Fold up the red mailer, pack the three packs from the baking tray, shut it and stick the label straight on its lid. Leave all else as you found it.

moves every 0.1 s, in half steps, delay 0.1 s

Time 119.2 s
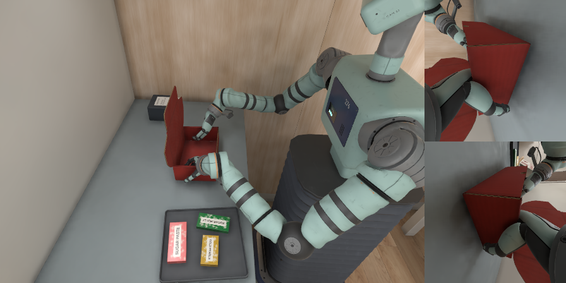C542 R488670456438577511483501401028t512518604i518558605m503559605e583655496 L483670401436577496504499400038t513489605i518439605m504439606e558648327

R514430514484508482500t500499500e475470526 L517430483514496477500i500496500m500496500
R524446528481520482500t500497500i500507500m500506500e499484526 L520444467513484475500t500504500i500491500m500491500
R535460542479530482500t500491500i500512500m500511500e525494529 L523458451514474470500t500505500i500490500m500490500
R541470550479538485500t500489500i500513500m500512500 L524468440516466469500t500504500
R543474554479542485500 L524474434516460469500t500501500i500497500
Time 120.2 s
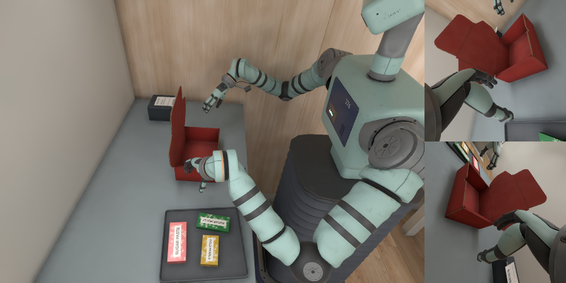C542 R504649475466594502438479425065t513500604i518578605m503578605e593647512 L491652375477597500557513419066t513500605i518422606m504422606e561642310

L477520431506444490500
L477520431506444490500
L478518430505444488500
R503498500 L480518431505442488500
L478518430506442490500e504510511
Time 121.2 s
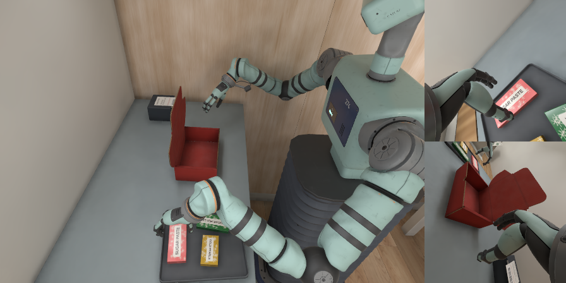C542 R504649475466594502437479425065t513500604i518578605m503578605e593647512 L480664340501600500600499507066t513501605i518421606m504421606e565645309

hold
hold
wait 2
L504496498
hold
L503496500
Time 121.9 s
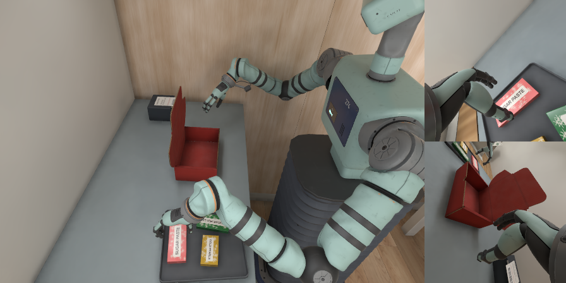C542 R504649475466594502437479425065t513500604i518578605m503578605e593647512 L480663339500600500600500507066t513501605i518421606m504421606e565645309

hold
R502498501
Re497510487
R503496500e491532458
Re484546432
Re477544421
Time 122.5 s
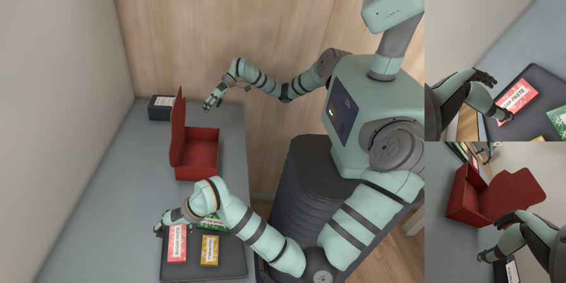C542 R504649476466594502437479425065t513500604i518578605m503578605e592650508 L480663340500600499600500507066t513501605i518421606m504421606e565645309

Re475538417
Re472532414
Re475522424
hold
hold
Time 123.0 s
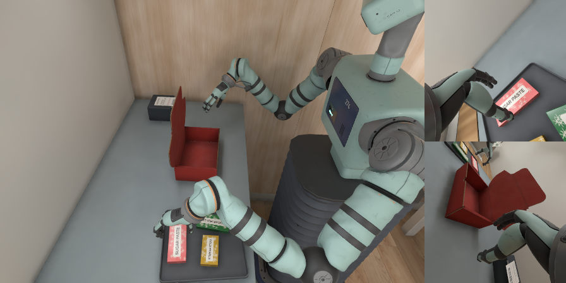C542 R504649476466594502437479425065t513500604i518578605m503578605e586660487 L480663339500600500600500507066t513501605i518421606m504421606e565645309

hold
L504530501502502501500t500501500
L506562499502504501500t500494500i499504500m500502499
L506562499t500499500i500501500m500502500
L503546500t500496500i500502500
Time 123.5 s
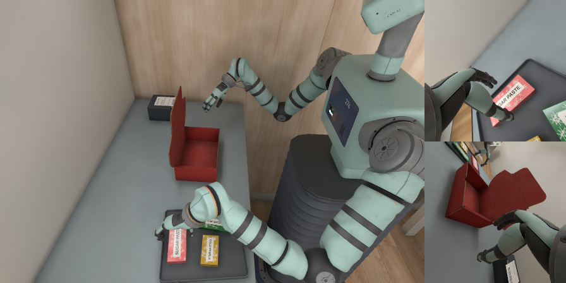C542 R504649476466594502437479425065t513500604i518578605m503578605e585660486 L480670340500600500600500506066t513500605i518422606m504422605e568647309

L503524500t500488500i500508500m500505500
Lt500498500i500502500m500499500
Lt500503500i500498500m500497500
L500502500t500500499i500501499m500503500
Lt500498499m500505500
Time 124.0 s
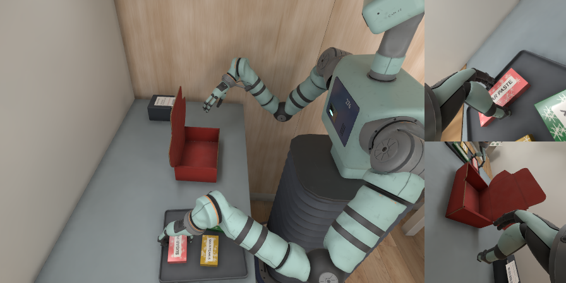C542 R505649476466594502437479425065t513500604i518578605m503578605e585660486 L481676340500600500600500505055t513494605i518426606m504426605e569649309

Li500504500
Lt500495500i500506500m500505500
Lt500494500m500505500
Li500505500
Lt500498500i500501500m500500501
Lt501487500i500508500m500503500
Lt501475496i499515498m500507499
Lt502467493i499521496m500511498
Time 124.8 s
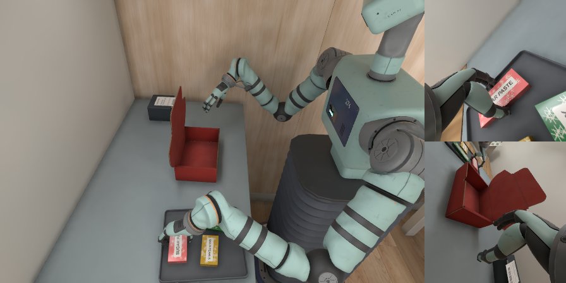C542 R504649476466594502437479425065t513500604i518578605m503578605e585660486 L480676340499600500600501505048t513492604i518432605m504431605e569649309

hold
Lt503467492i500522495m500512497
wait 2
L501498498
L503480500
L503458500
L501432498
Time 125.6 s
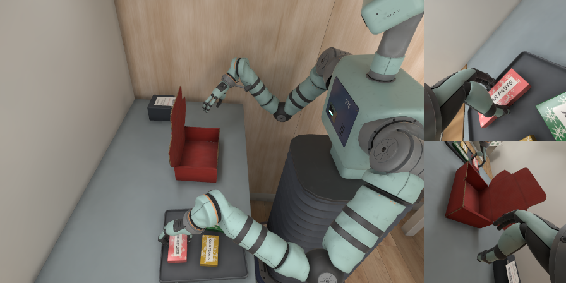C542 R504649475466594502437479425065t513500604i518578605m503578605e585660486 L481674340500600500600500505046t513491605i518432605m503432605e569649309

L503418500
L503444500
hold
hold
hold
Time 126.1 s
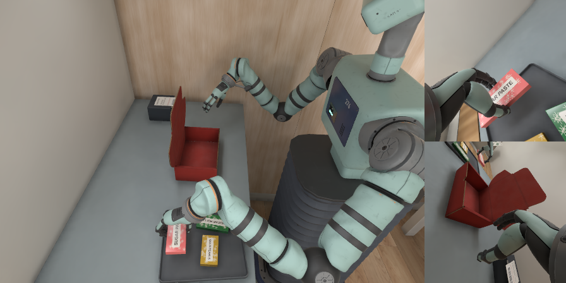C542 R504649476466594502437479425065t513500604i518578605m503578605e585660486 L480662339500600500600500505046t513491605i518432605m503432605e565645308

L514484548500504500500
L526472597500508500500
R503498503 L527468614500510500500
L527470614498510499500
L529472612500508500500
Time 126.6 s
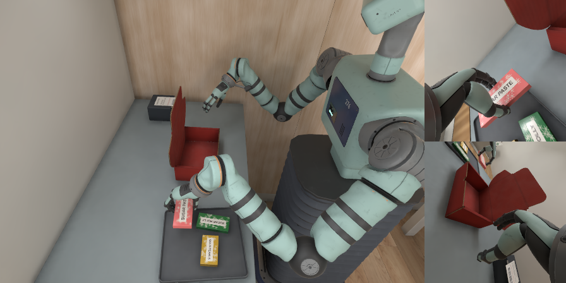C542 R504649476466594503437479425065t513500604i518578605m503578605e585660486 L485657359500600500600500500046t513491605i518432605m503432605e562647316

L526472613500508500500
L519478612500506500500
L515486614501504498500
L509490617e469480571
L506492617502502501500e453456550
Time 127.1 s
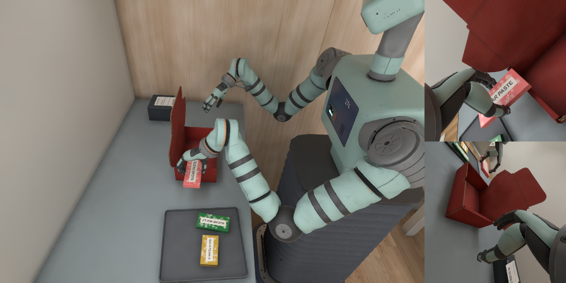C542 R504649476466594503437479425065t513500604i518578605m503578605e585660486 L490653391501600500600499494046t513491605i518432605m503432605e554647337

L503494615e448442543
L503498609e450432544
L504510592e463442542
L504526571e482470540
L502546541e499498526
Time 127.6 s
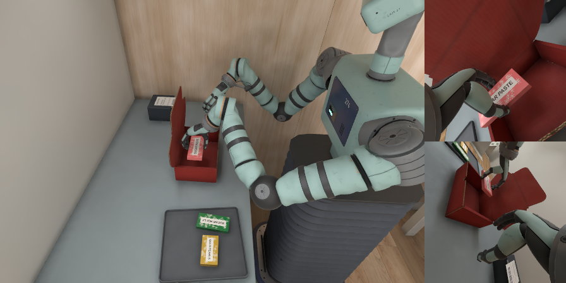C542 R504649476466594502437479425065t513500604i518578605m503578605e586660486 L490655420500600499600500494046t513491605i518432605m503432605e542633351

L502564517e509512508
L502570501e511518499
L503570497e512518495
L501560496e508514496
L503544497t502475495i499516497m500508499
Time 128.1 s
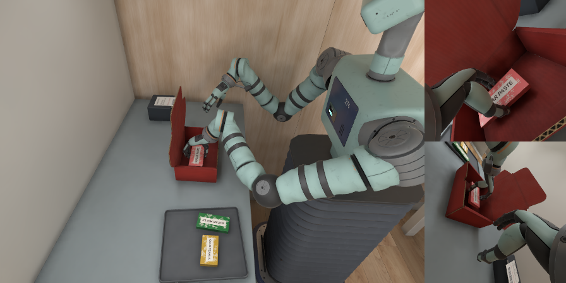C542 R504649476466594502437479425065t513500604i518578605m503578605e585660486 L490672424500600500600500494046t513491605i518432605m503432605e544635355

L503522497t501491500i500506500m500503500
L503504497t500501500i500499500m500499500
Lt500501500
Lt500501500i500498500m500498500
Lt500502500i500498500m500498500
Lt500507500i500494500m500494500
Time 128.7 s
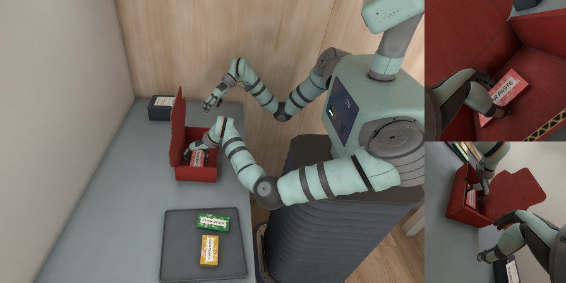C542 R504649476466594502437479425065t513500604i518578605m503578605e585660486 L490677424500600500600500493050t513493605i518431605m503430605e545636354

Lt500509499i500490500m500489500
Lt500509499i500489500m500488500
Li500491499m500490500
Lt500500501m500492500
Lt500497500i500502500
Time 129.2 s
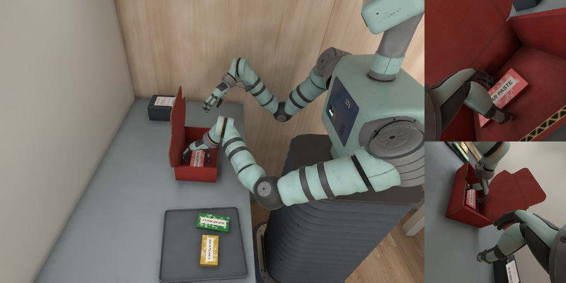C542 R505649476466594502437479425065t513500604i518578605m503578605e585660486 L490677424500600500600500493070t513502604i518419605m503420604e545637354

Li500504501m500496501
Lt500498500m500501501
L500490497t500491501i499507501m500506501
L500446497t500499501i500502500
L501400493m500504500
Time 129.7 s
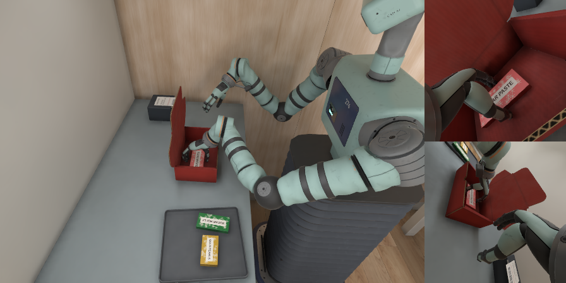C542 R504649476466594502437479425065t513500604i518578605m503578605e585660486 L490675424500600500600500494061t513496605i518424606m503421605e545636354

L503394474t500503500e479472485
L503412450i500499500e478474464
L501444420e490490437
L500474393e504506414
L499488377e514512399
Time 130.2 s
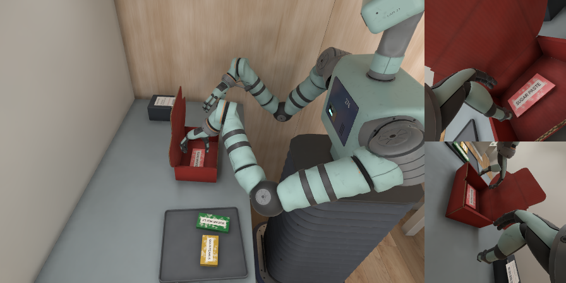C542 R504649476466594502437479425065t513500604i518578605m503578605e586660486 L490654412499600501600501493062t513498605i518423606m503423605e541632346

L500496372498500499500e522510396
L504500383498508499500
L508500400498520499500t500501500i500499500m500499500
L513504425498536499500
L518508444498550499500
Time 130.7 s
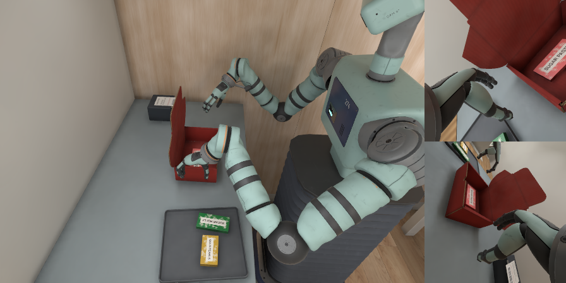C542 R504649476466594502437479425065t513500604i518578605m503578605e585660486 L491654382500600500598500482063t512499605i518423606m503423605e548634318

L520508457500558500500
L522508464500562500500
L523510467500564500500
L523510467501562498500
L521510465501562498500e520494473
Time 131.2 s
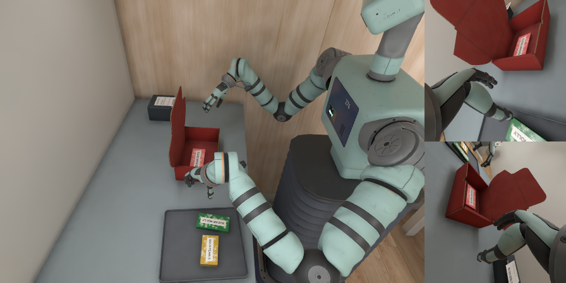C542 R504649475466594502437479425065t513500604i518578605m503578605e585660486 L496657371499600500574500432064t512499605i518422606m503422605e558631301

L523510467500564500500e515496482
L523510467500564500500e507494488
L523508467500562497500e502492494
L523510467500562497500
L523510467498564499500
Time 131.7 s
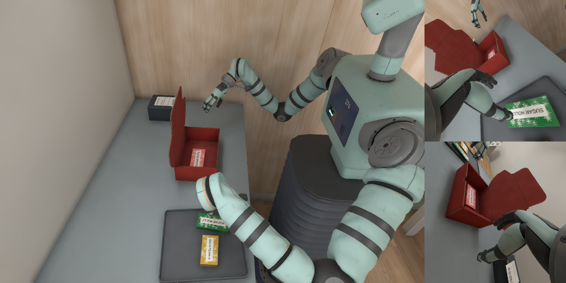C542 R504649475466594502437479425065t513500604i518578605m503578605e585660486 L502660362500600500523500403064t512499605i518422606m503422605e562630295

L523510467498564499500
L520508470498558499500
L513504482500536500500
L508500494
L506498499498502499500
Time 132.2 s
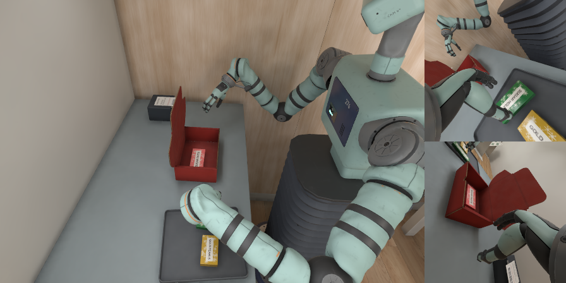C542 R504649475466594502437479425065t513500604i518578605m503578605e585660486 L506663355499600501477501403064t512499605i518422606m503422605e560627295

hold
L502502501
L502532501500494500500
L503560503500490500500
L504560501500492500500
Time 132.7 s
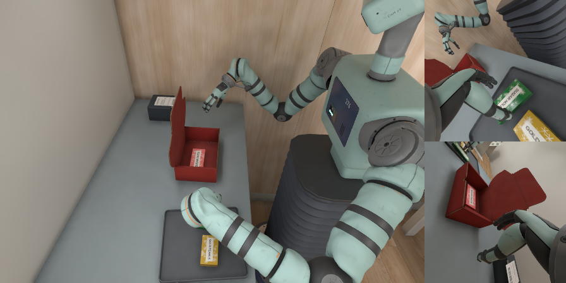C542 R504649476466594502437479425065t513500604i518578605m503578605e586660486 L507668355500600500480500402064t512499605i518422606m503422605e561629296

L503546500
L503524503
hold
L503500500
Lt500499500i500502500m500503501
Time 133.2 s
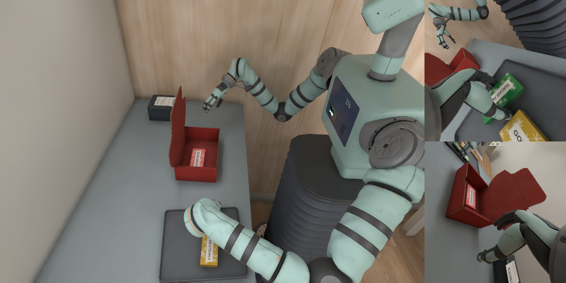C542 R504649476466594502437479425065t513500604i518578605m503578605e585660486 L507676355500600501482501402064t512500605i518422606m503423605e563634298

Lt500497500i500504500m500505501
hold
Lt500497500i500504500m500505500
Lt500497500i500504500
Lt500497500i500504500m500505500
Lt500497500i500504500m500505500
Lt500496500i500504500m500505500
Li500504500m500505500
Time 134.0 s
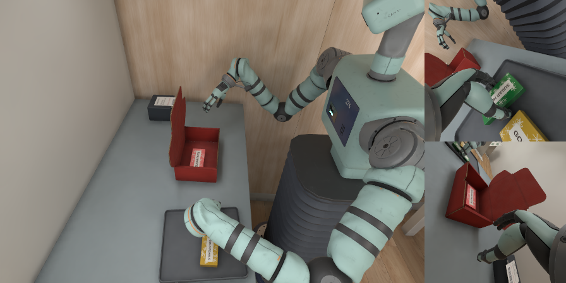C542 R504649476466594502437479425065t513500604i518578605m503578605e585660486 L507676355500600501482501402055t512496605i518429606m503428605e563634298

Lt500496500i500505500m500505500
Lt500496500m500505500
Lt500496500i500505500m500505500
Lt500501500i500505500m501500500
Lt500501500m500499500
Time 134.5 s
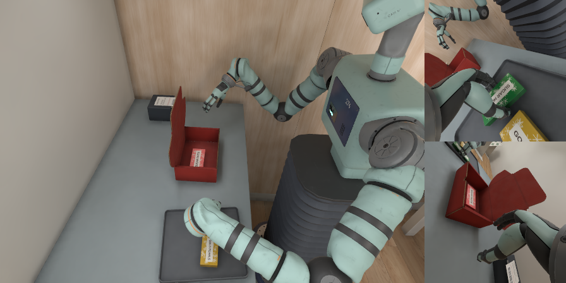C542 R504649476466594502437479425065t513500604i518578605m503578605e585660486 L507676356500600501482501402048t512494605i518432606m503434605e563634298

Li500505500
Li500505500
hold
Li500505500
hold
Lt501489500i500507499m500504500
Lt502477497i499515497m500508498
Lt502467493i499521494m500511497
hold
Lt502467492i500522494m501511497
hold
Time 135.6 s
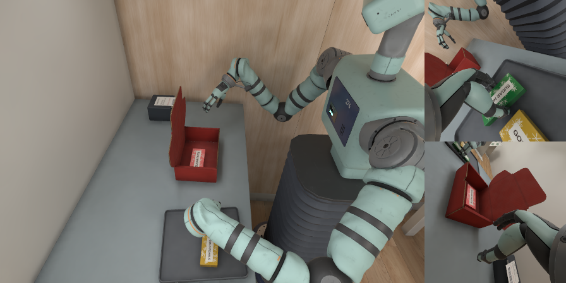C542 R504649475466594502437479425065t513500604i518578605m503578605e585660486 L507676355500600500482500402043t513492605i517436605m503435605e563634298

hold
L503498500
L503480500
L501456498
L500432500e486472488
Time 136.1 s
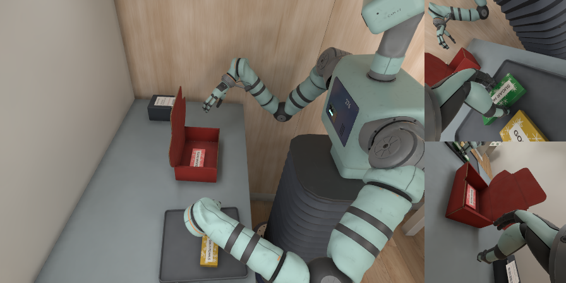C542 R504649475466594502437479425065t513500604i518578605m503578605e585660486 L507675355500600500482500402043t512491605i519436605m504435605e563633297

L503422503e483468489
L503446500
hold
L502496501
hold
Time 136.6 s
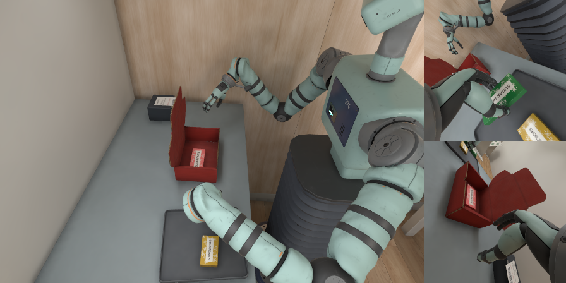C542 R504649476466594503437479425065t513500604i518578605m503578605e585660486 L507662355500600500482500402043t512491605i519436605m504435605e561627294

hold
Lt504468492
L488488521500498500500
L461474556500492500500
L445466582500488500500
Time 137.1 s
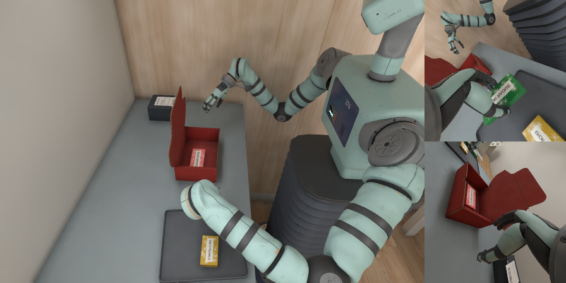C542 R505649475466594503437479425065t513500604i518578605m503578605e585660486 L504660359500600500484500401043t513491605i519436605m504435605e559627296

L442462592500486500500
L449466595499488502500
L464472600500492503500
L480480605500494503500
L494488610
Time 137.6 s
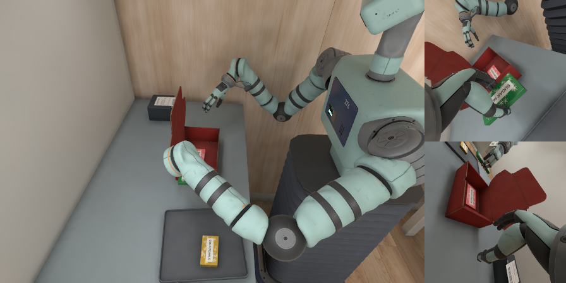C542 R504649476466594503437479425065t513500604i518578605m503578605e585660486 L491653384501600500493500400043t513491605i519436605m504435605e543623315

L502494613
L503494615
L504498610
L505508600
L505524575
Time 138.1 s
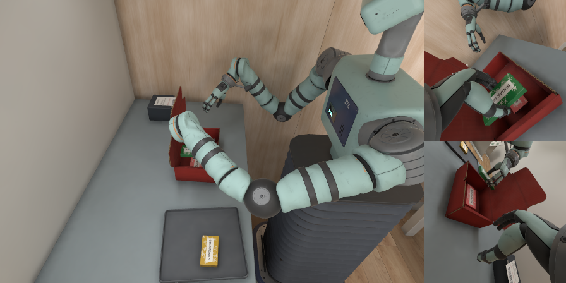C542 R504649476466594502437479425065t513500604i518578605m503578605e585660486 L490653415501600499494499400043t513491605i519436605m504435605e535620338

L504544545
L503558521
L503566505
L503562500
L503550497
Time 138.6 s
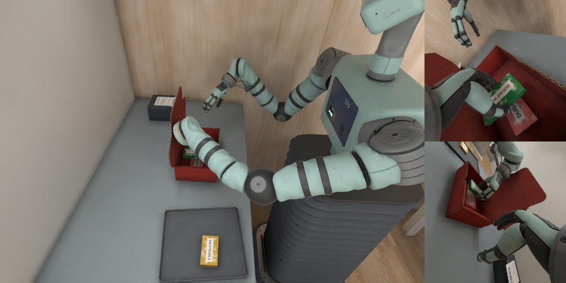C542 R504649476466594502437479425065t513500604i518578605m503578605e585660486 L490668424501600499494500400043t513491605i519436605m504435605e537625349

L504532498t501483498i499511498m500506499
Lt501500500i500501500m500501500
L503500497t500501500i500499500m500499500
Lt500501500i500498500m500498500
Li500497500m500497500
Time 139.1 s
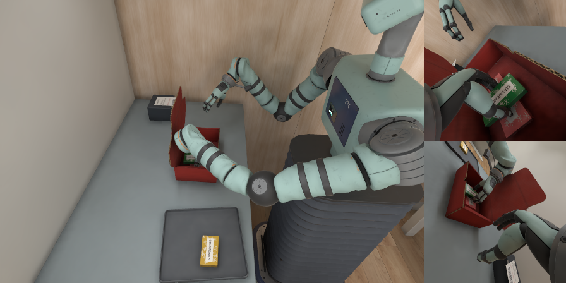C542 R505649476466594502437479425065t513500604i518578605m503578605e585660486 L490673424500600500494500400047t513495604i518435605m504435605e539628351

L501500498t500501500i500496500m500496500
Lt500505499i500489500m500490500
Li500486500m500487500
Lt500503500i499486500m499487500
Lt500500501i499490499m499491500
Lt500498501i499495500m499493501
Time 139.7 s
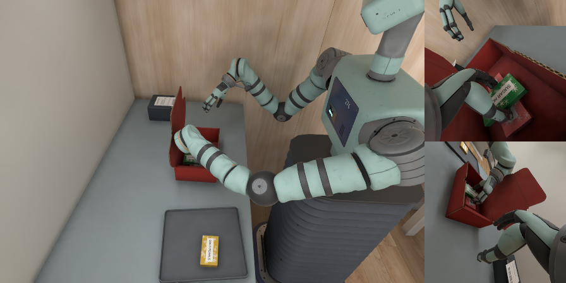C542 R504649476466594502437479425065t513500604i518578605m503578605e585660486 L490673424500600500494500400064t513500604i518422605m504423604e539628351

Li500503500
Li500505501m500500501
Lt500492500i500509501m500505500
L501474498t500485500i500511501m500508500
L501428496t501482499i500512500m500509500
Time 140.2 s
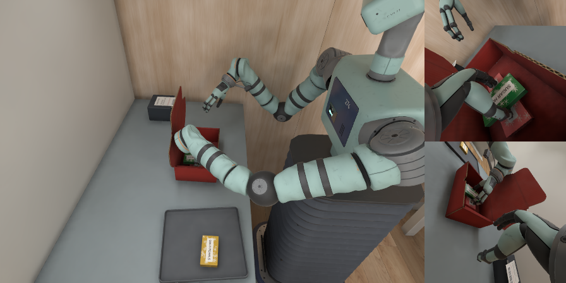C542 R504649476466594502437479425065t513500604i518578605m503578605e585660486 L490673424500600500494500400063t513497605i518423605m503420605e539628351

L501404483t500505500i500497500m500501501
L504414461
L504440433m500497500
L501468405
L500488388
